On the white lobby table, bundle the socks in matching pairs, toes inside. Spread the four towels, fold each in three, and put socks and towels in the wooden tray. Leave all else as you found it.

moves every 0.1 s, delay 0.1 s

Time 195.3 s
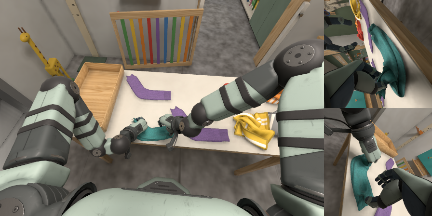C559 R505652314500600500437500577044t513511605i518568605m504567605r489568602e564548299 L470665327470571564410501456004t512472605i518456606m503456606r489458603e428583311 E505558

Lt501524500i500477500m501475499r500472499
Lt500523500i500482499r502484498
Lt500510499i500491499m500491499r502494498
Lt500502500
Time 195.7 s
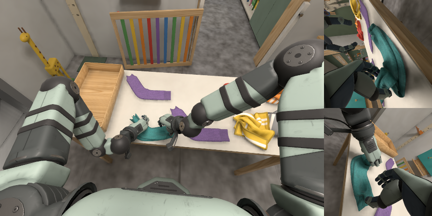C559 R505652314500600500437500577044t513511605i518568605m504567605r489568602e564548299 L470665327470571564410501456051t513493605i518431606m503430605r489429603e428583311 E505558

Lt500499500i500499500m500499500
hold
hold
hold
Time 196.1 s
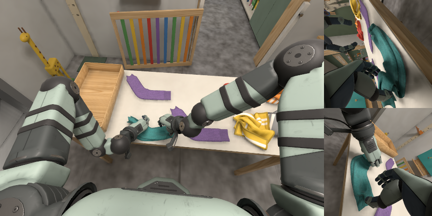C559 R505652314500600500437500577044t513511605i518568605m504567605r489568602e564548299 L470665327470571564410501456053t512494604i518428606m503428605r490428602e428583311 E505558

hold
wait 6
L501493496499500499500
L502487494497500499500
L502485494497500499500
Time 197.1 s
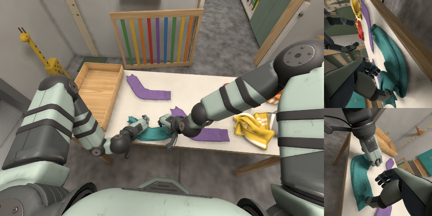C559 R505652314500600500437500577044t513511605i518568605m504567605r489568602e564548299 L470663326470572563410502456053t512493604i518428606m503428605r490428602e428582311 E505558

L502485495497500498500
L499487498494499496500e490459495
L494488502492497494500e486451492
L490489505490495493500e484453488
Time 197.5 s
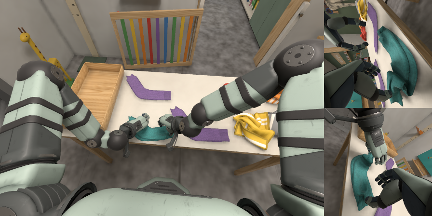C559 R505652314500600500437500577044t513511605i518568605m504567605r489568602e564548299 L470657326473578556411503454053t512493604i518428606m503428605r490428602e423564310 E505558

L488490505488495492500
L487489506487494491500
L487489507486494491500
L489489508487494491500
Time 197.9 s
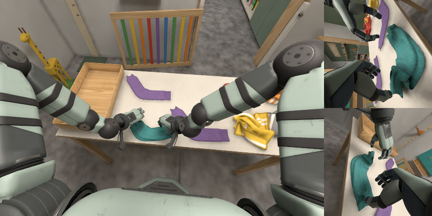C559 R505653314500600500437500577044t513511605i518568605m504567605r489568602e565549299 L466654329479588542415505447053t512493604i518428606m503428605r490428602e418552305 E505558

L489489508487494491500
L489489508487494491500
L489488508488494492500
L492490506491496493500
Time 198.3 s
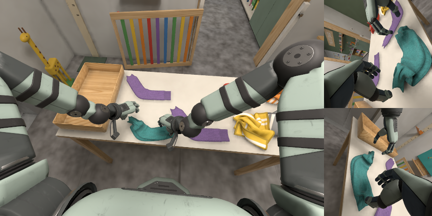C559 R505653314500600500437500577044t513511605i518568605m504567605r489568602e565549299 L461649332489597522421505439053t512493604i518428606m503428605r490428602e414542299 E505558

L496495503495498497500
L500499500
L502499499500500500500
hold
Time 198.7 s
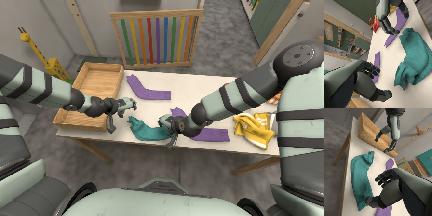C559 R505653314500600500437500577044t513511605i518568605m504567605r489568602e565549299 L460648333492598515423504437053t512493604i518428606m503428605r490428602e412539296 E505558

R504499500500498500500t500501500i500499500r500498500 L500500499499496499500t500499500r500502500
R510498500500495500500t500506499i500497500m500498499 L500501499497489499500t500494500i500503500m500502500
R514498501500494500500t500501500i500499500m500498500 L501502499495484499500t500498500i500501500r500501500
R516498501500493500500t500503500i500498500 L501502499494482499500t500496500i500501500r500501500
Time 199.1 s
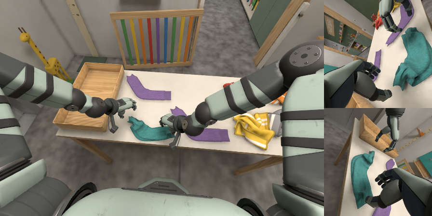C559 R507652315500600500433500575040t513513604i518567605m504567605r489567602e568548299 L460648333492599512430503429049t513491604i518430606m503429605r490429602e413539297 E505558

R516497502500492501500t500499500e525503493 L501502500494482498500t500501500e511498505
R516497501500492501500e526503492 L500502500494482498500
R515498501501493500500 L499502500494482498500
R515497501501493500500 L499501499494482498500
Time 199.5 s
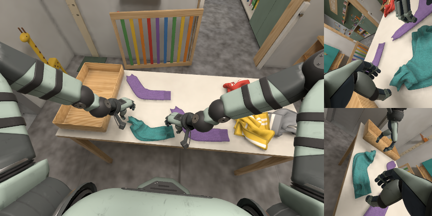C559 R514651316500600500425500566039t513513604i518565605m504566605r489566602e579548295 L460649333494600499454496411048t512491604i518430606m503430605r490430602e419537299 E505558

R515497501500493500500 L500501499494482498500
R515498502500493500500 L499502499494482498500
R516498502500493500500 L499503500494482498500
R515498501500493500500 L499503500494482498500
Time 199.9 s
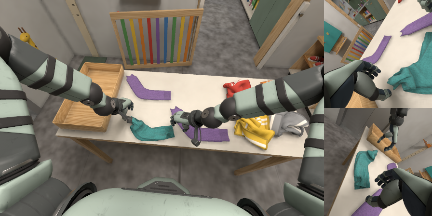C559 R520651317500600500419500559040t513513604i518565605m504566605r489566602e584548292 L459650333497599490475490404049t512491604i518430606m503430605r490430602e424536300 E505558

R515498501500493500500 L499502499494482498500
R515498501500493500500 L499502499494482498500
R515497501500493500500 L499502499494481498500
R515497501500493500500 L499502499494482498500
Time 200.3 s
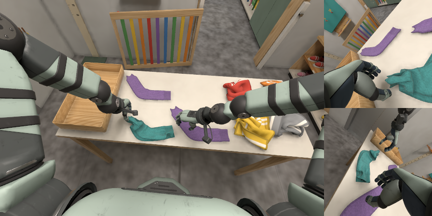C559 R526650317500600500413500550040t513513604i518565605m504566605r489566602e590547289 L459651333504598481501481402049t512491604i518430606m503430605r490430602e429536302 E505558

R515498501500493500500 L499502499494482498500
R515498502500493500500 L499503499494482498500
R515498502500493500500 L498503499494482498500
R515497501500492500500 L498502499494482498500
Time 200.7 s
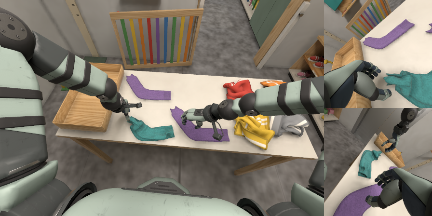C559 R533649318499600500408500540040t513513604i518565605m504566605r489566602e593547286 L459653332513596475526472407049t512491604i518430606m503430605r490430602e433536303 E505558

R515497501501492500500 L499502499494482498500
R514498501501493500500 L499502499494482498500
R514498501500493499500 L498502499494482498500e499507504
R514497501500493499500 L498503499494482499500
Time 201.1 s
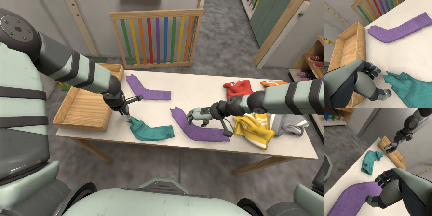C559 R539648319499600500405499530040t513513604i518565605m504566605r489566602e596546283 L459654332523593471548463421049t512491604i518430606m503430605r490430602e434538304 E505558

R515498502500493500500 L498503499494482498500
R515498501500493500500 L498503498494482498500
R512498501500494500500 L498502498495486498500
hold
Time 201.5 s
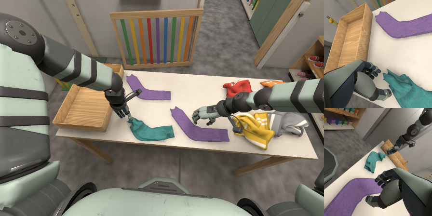C559 R545648320500600500402500520040t513513604i518565605m504566605r489566602e598545282 L458655332533590470566456439049t512491604i518430606m503430605r490430602e433541305 E505558

hold
L500499499
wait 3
L499499500
hold
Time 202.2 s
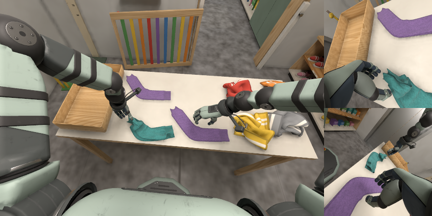C559 R546648320500600500402500518040t513513604i518565605m504566605r489566602e598545281 L458655332534589470567454442049t512491604i518430606m503430605r490430602e433541306 E505558

hold
hold
L500506502
L501512505
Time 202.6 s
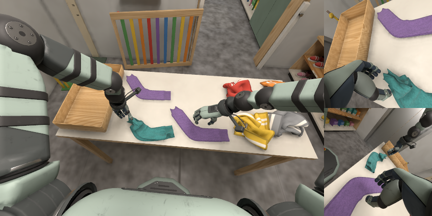C558 R546648320500600500402500518040t513513604i518565605m504566605r489566602e598545282 L458656333534589470567454442049t512491604i518430606m503430605r490430602e433542306 E505558

L501515507
L501514507
L500511503
L501509499
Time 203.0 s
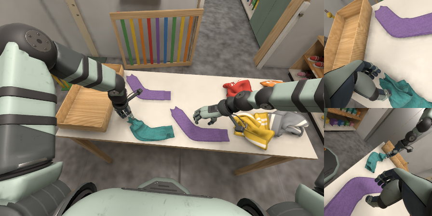C559 R546648320500600500402500518040t513513604i518565605m504566605r489566602e598545281 L459662335534589470567454442049t512491604i518430606m503430605r490430602e435546308 E505558

L501508498
L501507498
L501507498
L501507498
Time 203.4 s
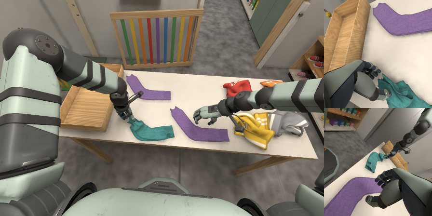C559 R546648320500600500402500518040t513513604i518565605m504566605r489566602e598545281 L459665335534589470567454442049t512491604i518430606m503430605r490430602e436549309 E505558

L501505498
hold
hold
L499499499
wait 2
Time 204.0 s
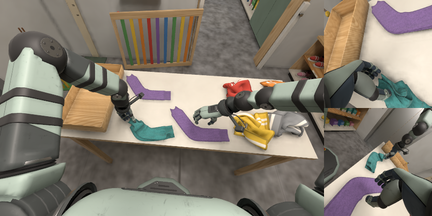C559 R546648320500600500402500518040t513513604i518565605m504566605r489566602e598545281 L460667334534589470567454442049t512491604i518430606m503430605r490430602e436551310 E505558

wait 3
Lt500497500i500503500m500504500r500503500
Lt500495500i500505500m500505500r500505500
Lm500505500r500505500
Lt500496500i500505500m500505500r500505500
Lt500496500i500505500m500505500r500505500
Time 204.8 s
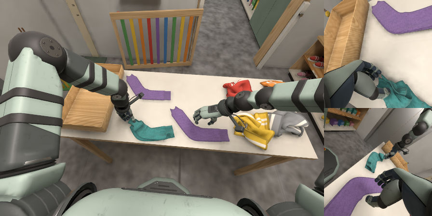C559 R546648320500600500402500518040t513513604i518565605m504566605r489566602e598545281 L460667334534589470567454442040t513487605i518434606m503435605r490434602e436551310 E505558

Lt500496500i500506500m500505500r500505500
Lt500496500i500506500m500505500r500506500
Lt500496500i500506500m500505500r500506500
Lt500496500i500506500m500506500r500506500
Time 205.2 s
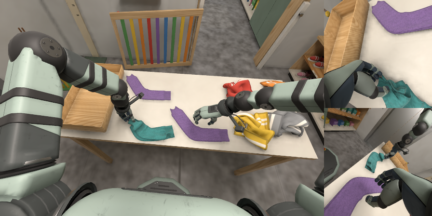C559 R546648320500600500402500518040t513513604i518565605m504566605r489566602e598545281 L460667334534589470567454442029t513483605i518441606m504441605r490441602e436551310 E505558

Lt500495500i500506500m500506500r500506500
Lt500495500i500506500m500506500r500506500
Lt500495500i500506500m500506500r500506500
Lt500495500i500506500m500506500r500506500
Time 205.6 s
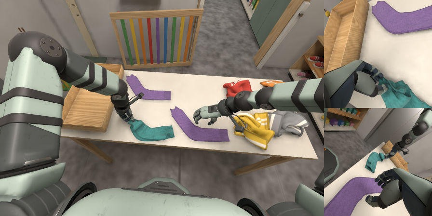C559 R546648320500600500402500518040t513513604i518565605m504566605r489566602e598545281 L460667334534589470567454442017t513478605i518448606m504448606r490448603e436551310 E505558

Lt500495500i500507500m500506500r500506500
Lt500495500i500507500m500506500r500506500
Lt500495500i500507499m500506500r500506500
Lt500494500i500507498m500506499r500506499
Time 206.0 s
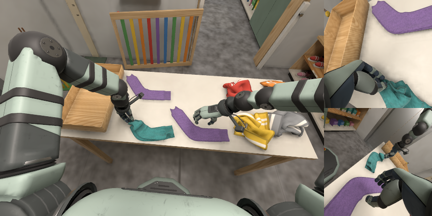C559 R546648320500600500402500518040t513513604i518565605m504566605r489566602e598545281 L460667334534589470567454442003t513471605i518457606m504456606r490456603e436551310 E505558

Lt500494499m500506499r500506499
Lt500494500
Lt500494500
Lt500493499
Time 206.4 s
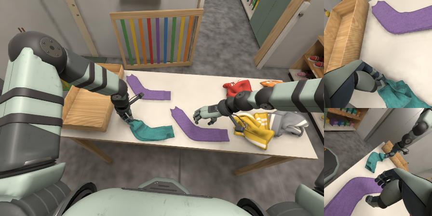C559 R546648320500600500402500518040t513513604i518565605m504566605r489566602e598545281 L460667334534589470567454442000t513468606i518460605m503459606r490462602e436551310 E505558

Lt500491498
Lt501485495i499505498m500505497
Lt502475489i498511495m501508496
Lt504467483i497516492m502511494
Lm502511494
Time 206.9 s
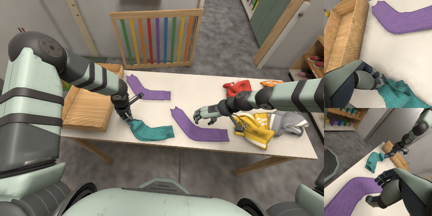C559 R546648320500600500402500518040t513513604i518565605m504566605r489566602e598545281 L460667334534589470567454442000t513465605i518459605m503459606r490462602e436551310 E505558

hold
Lt504472485i497518491m503511494
hold
Lm503512494
hold
L499497500501500501500
L498493502502500502500
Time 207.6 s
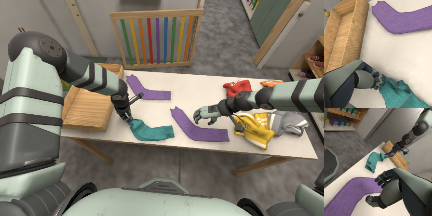C559 R546648320500600500402500518040t513513604i518565605m504566605r489566602e598545281 L460667334534589470567454442000t512460604i518458605m502459607r490462602e436551310 E505558

L497490503502501503500
L496489503502502503500
L496488503503502503500
L497489503503502503500
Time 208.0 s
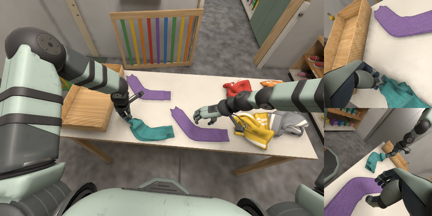C559 R546648320500600500402500518040t513513604i518565605m504566605r489566602e598545281 L458664336531591472568458440000t512460604i518458605m502459607r490462602e437548309 E505558

L497489504503502503500
L497489505503502504500
L498489505504502504500
L499488506504502504500
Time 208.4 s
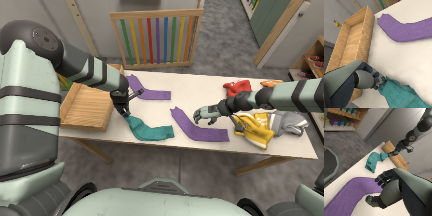C559 R546648320500600500402500518040t513513604i518565605m504566605r489566602e598545281 L457659338526594475568465436000t512460604i518458605m502459607r490462602e439544308 E505558

L499488506504502504500
L498488506504502504500
L498489506504502504500
L498489506504502504500
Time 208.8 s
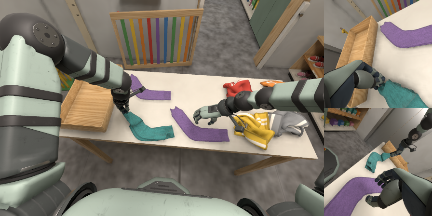C559 R546648320500600500402500518040t513513604i518565605m504566605r489566602e598545281 L456654342519596481568473431000t512460604i518458605m502459607r490462602e443540306 E505558

L498489506504503504500
L499489505504503504500
L499490505505502504500
L500491507505502504500
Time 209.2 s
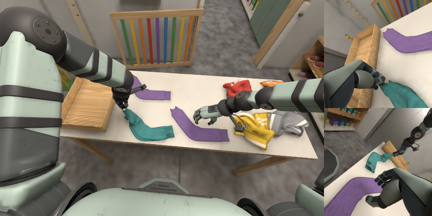C559 R546648320500600500402500518040t513513604i518565605m504566605r489566602e598545281 L456649345512598486566482428000t512460604i518458605m502459607r490462602e446538305 E505558

L501492507504502504500
L501492507504502504500
L501492507505502504500
L501492507505502504500
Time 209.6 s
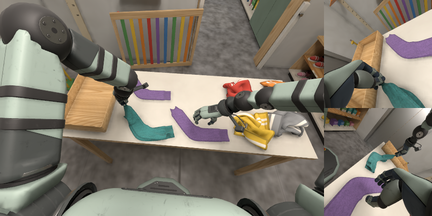C559 R546648320500600500402500518040t513513604i518565605m504566605r489566602e598545281 L456647348507599491565489425000t512460604i518458605m502459607r490462602e449537305 E505558

L501492507505501504500
L501492508505501504500
L500493506504501503500
hold
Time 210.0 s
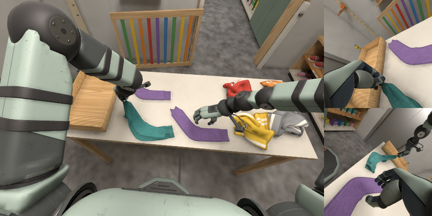C559 R546648320500600500402500518040t513513604i518565605m504566605r489566602e598545281 L457643352501600499564498423000t512460604i518458605m502459607r490462602e453536304 E505558

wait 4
L499500499
hold
hold
hold
L501500493
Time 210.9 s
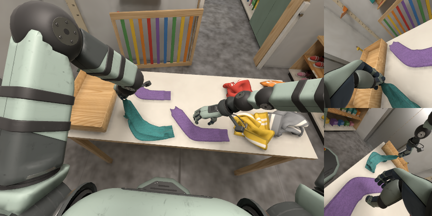C559 R546648320500600500402500518040t513513604i518565605m504566605r489566602e598545281 L456643353499600500564500423000t512460604i518458605m502459607r490462602e454536304 E505558

L504501487
L505501485
L505500486e501500500
L505500486
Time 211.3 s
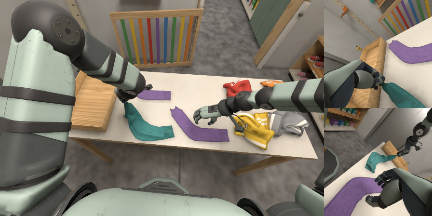C559 R546648320500600500402500518040t513513604i518565605m504566605r489566602e598545281 L458643348499600500564500423000t512460604i518458605m502459607r490462602e455536303 E505558

L505501485
L505501485
L505501485
L505501486
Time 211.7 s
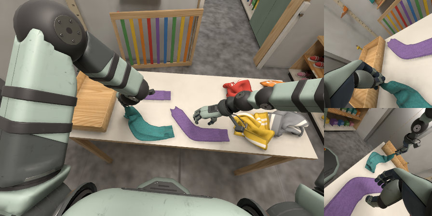C559 R546648320500600500402500518040t513513604i518565605m504566605r489566602e598545281 L461644341500600500564500423000t512460604i518458605m502459607r490462602e457535303 E505558

L506501486
L508502487
L510504487501499501500
L511505488
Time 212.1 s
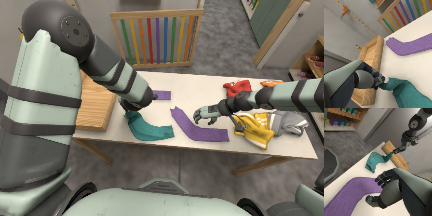C559 R546648320500600500402500518040t513513604i518565605m504566605r489566602e598545282 L464644337499600500564501423000t512460604i518458605m502459607r490462602e459535302 E505558

L512505489501498501500
L511504489501498501500
L512505488502498501500
L511505488502498501500
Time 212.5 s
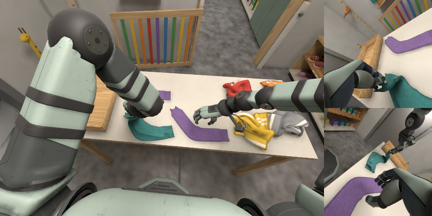C559 R546648320500600500402500518040t513513604i518565605m504566605r489566602e597545282 L469647332498600502566503425000t512460604i518458605m502459607r490462602e467538302 E505558

L511505488501498501500e511511502
L510506490501499501500e506515505
L509508492501499501500e507516505
L508509493501499501500
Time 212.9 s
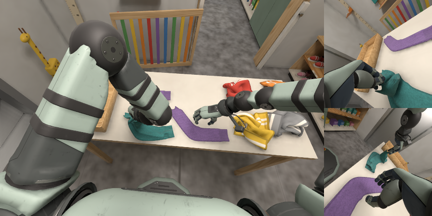C559 R546648320500600500402500518040t513513604i518565605m504566605r489566602e597545282 L474650328496600504568506427000t512460604i518458605m502459607r490462602e473544303 E505558

L508509493501499501500
L508509493
L509510493501499500500
L509510493501499500500e510515500
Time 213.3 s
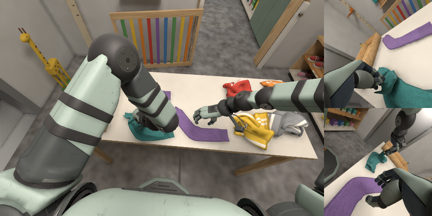C558 R546648320500600500402500518040t513513604i518565605m504566605r489566602e597545282 L478654326494600505568507428000t512460604i518458605m502459607r490462602e477547302 E505558

L508509493501499501500e507516502
L506509495e504516503
L504511496e502516504
L502512497
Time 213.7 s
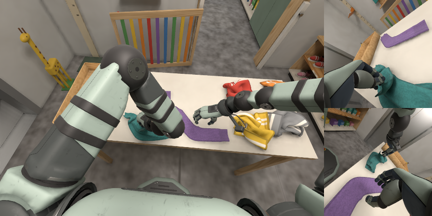C559 R546647320500600500402500518040t513513604i518565605m504566605r489566602e597545282 L481658323493600506569509428000t512460604i518458605m502459607r490462602e480555303 E505558

L502511497
L503511497
L503510497
L501506498
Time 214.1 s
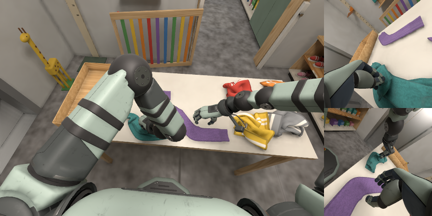C559 R546648320500600500402500518040t513513604i518565605m504566605r489566602e597545282 L483663322493600506569509428000t512460604i518458605m502459607r490462602e482559303 E505558

hold
L499500499
hold
L499500499500499499500r500499500
L499501500499499498500t503484492i499508497m502505496r499495501
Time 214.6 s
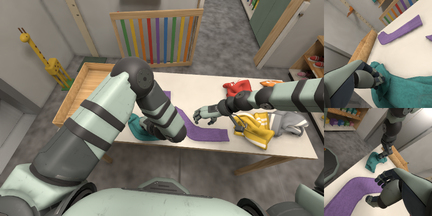C558 R546648320500600500402500518040t513513604i518565605m504566605r489566602e597545282 L483664322494600506570509429000t512460604i518458605m502459607r490462602e483560303 E505558

L499502500498500498500t501505499i500494500m500491499r499489501
L499501500498500498500t501516501i501487500m501484499r499482501
Lt500522501i499487500m501484499r500486500
Lt500520501i499488500m501488499r501493499
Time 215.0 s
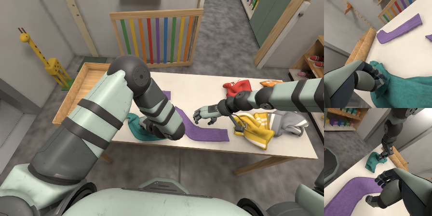C559 R546648320500600500402500518040t513513604i518565605m504566605r489566602e597545282 L483665322496600504570505429005t513467604i519451606m503449606r488449603e481560304 E505558

Lt500510500m500495499r501494499
L502499497t500503500
L505499496499500499500
L507500496498500498500
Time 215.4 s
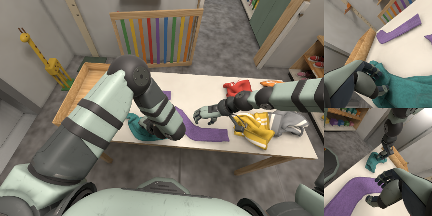C559 R546648320500600500402500518040t513513604i518565605m504566605r489566602e597545282 L484665322496600503570505429028t513481604i518441606m503441605r489441602e481560304 E505558

L507500495498500498500
L507500495498500498500
L507498495498500498500
L505492497498500498500
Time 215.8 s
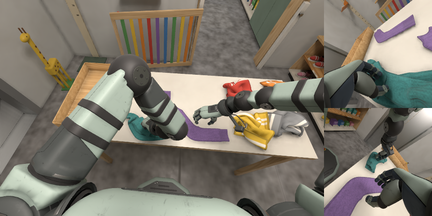C559 R546648320500600500402500518040t513513604i518565605m504566605r489566602e597545282 L487665320499600500570501429027t513481604i518441606m503441605r489440602e481559304 E505558

L503487497498500498500
L501484498498500497500
L499483499497501497500
L489484505497502497500
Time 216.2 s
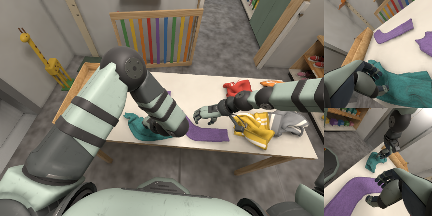C558 R546648320500600500402500518040t513513604i518565605m504566605r489566602e597545282 L489659319503600497570496429027t513481604i518441606m503441605r489440602e479555304 E505558

L477485512496503497500
L471486516496504496500
L470486516496504496500
L471486516496504496500
